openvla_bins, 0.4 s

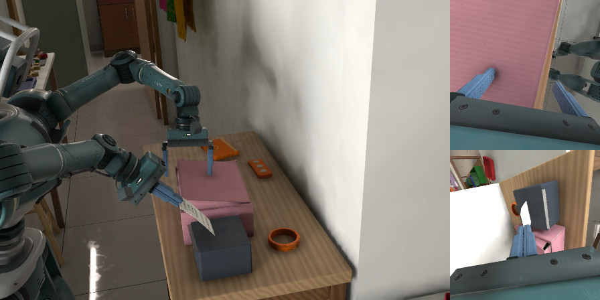R -112 114 1207, 74 53 41, -64 74 19, 0. L -103 59 1467, 1 98 17, -99 3 -12, 110. Base. Camera 801, -5 -91 -42

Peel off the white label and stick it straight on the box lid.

128 128 128 128 128 128 1 123 129 127 128 128 128 255 128 128 128
